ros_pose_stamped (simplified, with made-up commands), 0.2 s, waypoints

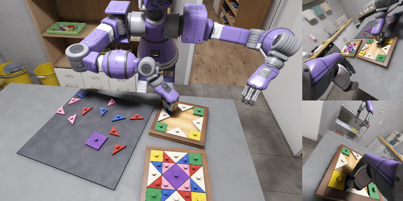R 427 102 40, 0 1 -100, 42 91 1, 5, tips 15 32 125, 16 59 126, 7 44 66, -10 41 59. L 446 404 151, 0 0 -100, -76 65 0, 25, tips 15 -27 124, 21 -67 125, 4 -67 125, -12 -67 122. Base. Camera 1040 86 638, -74 -8 -67, -11 99 1
right_pose: {position: {x: 0.4272, y: 0.1023, z: 0.0398}, orientation: {x: -0.215, y: -0.977, z: -0.006, w: 0.001}}
right_gripper: {position: 0.0046}
right_thumb: {thumb_x: 0.0155, thumb_y: 0.0321, thumb_z: 0.1245}
right_index: {index_x: 0.0159, index_y: 0.0594, index_z: 0.1259}
right_middle: {middle_x: 0.0066, middle_y: 0.0441, middle_z: 0.0663}
right_ring: {ring_x: -0.0098, ring_y: 0.0414, ring_z: 0.0590}
left_pose: {position: {x: 0.4456, y: 0.4037, z: 0.1505}, orientation: {x: -0.418, y: 0.908, z: -0.001, w: 0.002}}
left_gripper: {position: 0.0251}
left_thumb: {thumb_x: 0.0150, thumb_y: -0.0268, thumb_z: 0.1245}
left_index: {index_x: 0.0210, index_y: -0.0669, index_z: 0.1255}
left_middle: {middle_x: 0.0041, middle_y: -0.0670, middle_z: 0.1252}
left_ring: {ring_x: -0.0124, ring_y: -0.0671, ring_z: 0.1216}
base: {forward: 0.0000, left: 0.0000, turn_left: 0.000}

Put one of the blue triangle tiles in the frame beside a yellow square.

right_gripper: {position: 0.0087}
right_thumb: {thumb_x: 0.0155, thumb_y: 0.0281, thumb_z: 0.1245}
right_index: {index_x: 0.0149, index_y: 0.0644, index_z: 0.1259}
right_middle: {middle_x: 0.0065, middle_y: 0.0440, middle_z: 0.0662}
right_ring: {ring_x: -0.0098, ring_y: 0.0409, ring_z: 0.0597}
left_pose: {position: {x: 0.4455, y: 0.4037, z: 0.1507}, orientation: {x: -0.418, y: 0.908, z: -0.001, w: 0.002}}
left_gripper: {position: 0.0247}
left_thumb: {thumb_x: 0.0152, thumb_y: -0.0268, thumb_z: 0.1245}
left_index: {index_x: 0.0209, index_y: -0.0670, index_z: 0.1246}
left_middle: {middle_x: 0.0041, middle_y: -0.0665, middle_z: 0.1254}
left_ring: {ring_x: -0.0125, ring_y: -0.0670, ring_z: 0.1217}
base: {forward: 0.0000, left: 0.0001, turn_left: 0.000}
